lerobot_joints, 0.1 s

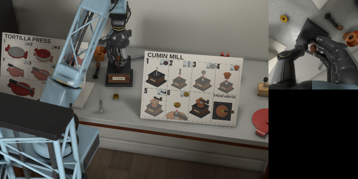R joints 25 32 30 108 -20 43 -31, 699 0 120, 4 4 -100, 68 73 6, 31, tips 0 -28 175, 30 16 177, 0 26 179, -30 16 177. Torso joints 527. Camera -782 -582 1237, 73 25 -63, 32 -95 0
{"j1.pos": 24.6, "j2.pos": 32.3, "j3.pos": 30.3, "j4.pos": 107.7, "j5.pos": -19.9, "j6.pos": 42.7, "j7.pos": -31.3, "grip.pos": 20, "thumb_x.pos": 0.0, "thumb_y.pos": -28.4, "thumb_z.pos": 175.0, "index_x.pos": 30.3, "index_y.pos": 16.4, "index_z.pos": 176.6, "middle_x.pos": 0.0, "middle_y.pos": 26.0, "middle_z.pos": 179.2, "ring_x.pos": -30.3, "ring_y.pos": 16.1, "ring_z.pos": 176.8, "t1.pos": 527.0}

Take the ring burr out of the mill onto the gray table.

{"j1.pos": 25.9, "j2.pos": 29.4, "j3.pos": 31.9, "j4.pos": 106.4, "j5.pos": -17.6, "j6.pos": 46.8, "j7.pos": -33.0, "grip.pos": 10, "thumb_x.pos": 0.0, "thumb_y.pos": -19.4, "thumb_z.pos": 173.0, "index_x.pos": 30.3, "index_y.pos": 14.1, "index_z.pos": 175.8, "middle_x.pos": 0.0, "middle_y.pos": 14.0, "middle_z.pos": 176.2, "ring_x.pos": -30.3, "ring_y.pos": 13.7, "ring_z.pos": 175.9, "t1.pos": 527.1}
